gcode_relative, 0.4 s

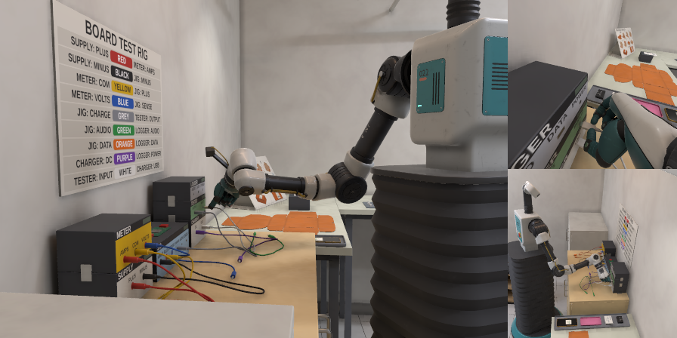R 446 -544 966, 49 -23 -84, -37 -93 4, 2, tips 17 34 106, 18 57 109, 6 45 63, -10 43 56, -22 42 51. Base. Camera 699 767 1198, -29 -95 -8, -96 29 -1

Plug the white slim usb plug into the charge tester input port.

G91 G1 X1.6 Y-1.3 Z1.6 A1.4 B3.6 C-0.1 S0.0
M100 (thumb) 1.5 6.2 -4.1
M100 (index) 1.4 -5.1 -4.0
